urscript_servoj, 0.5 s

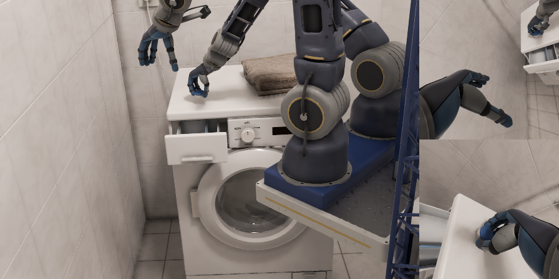R joints 3 48 7 94 46 -1 -57, 831 -90 891, 4 -3 -100, 98 18 4, 29, tips 13 20 104, 18 62 105, 3 63 105, -10 57 102. L joints 15 -3 -3 125 26 25 -39, 599 222 1124, 0 0 -100, -100 0 0, 81, tips 13 10 103, 18 -89 104, 3 -89 105, -11 -90 102. Torso joints 547. Camera -357 924 1500, 67 -59 -45, -68 -73 -7
servoj([0.0484, 0.8350, 0.1246, 1.6385, 0.7980, -0.0157, -0.9947]) # right
rq_move(162) # right
set_thumb([0.013, 0.020, 0.104]) # right
set_index([0.018, 0.062, 0.105]) # right
set_middle([0.003, 0.063, 0.105]) # right
set_ring([-0.010, 0.057, 0.102]) # right
servoj([0.2694, -0.0578, -0.0586, 2.1800, 0.4614, 0.4421, -0.6891]) # left
rq_move(0) # left
set_thumb([0.013, 0.010, 0.103]) # left
set_index([0.018, -0.089, 0.104]) # left
set_middle([0.003, -0.089, 0.105]) # left
set_ring([-0.011, -0.090, 0.102]) # left
set_torso([0.547])

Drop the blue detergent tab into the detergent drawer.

servoj([0.0406, 0.8014, 0.3485, 1.8240, 0.7560, -0.2493, -1.0457]) # right
rq_move(209) # right
set_thumb([0.014, 0.032, 0.101]) # right
set_index([0.018, 0.053, 0.103]) # right
set_middle([0.004, 0.059, 0.104]) # right
set_ring([-0.010, 0.058, 0.102]) # right
